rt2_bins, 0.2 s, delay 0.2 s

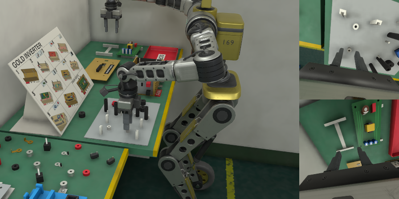R 536 -367 138, 0 0 -100, -99 10 0, 50. L 294 429 38, 0 0 -100, -5 -100 0, 35. Base. Camera 104 1457 710, 10 -87 -48, -99 -13 3

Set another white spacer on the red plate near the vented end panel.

0 128 128 128 128 128 128 138 128 128 123 128 128 128 173 128 128 128
